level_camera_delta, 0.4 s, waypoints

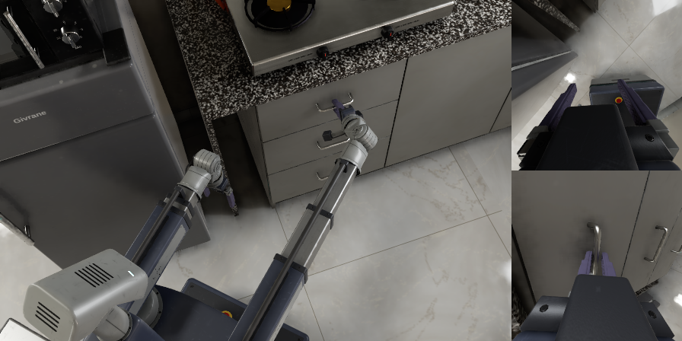R 112 1525 1038, -25 51 82, 16 86 -49, 18. L -270 1641 787, 0 100 0, 89 0 -46, 80. Camera 1635, -8 88 47, 100 9 0

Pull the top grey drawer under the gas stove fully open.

R500500500500500500482 L500500500
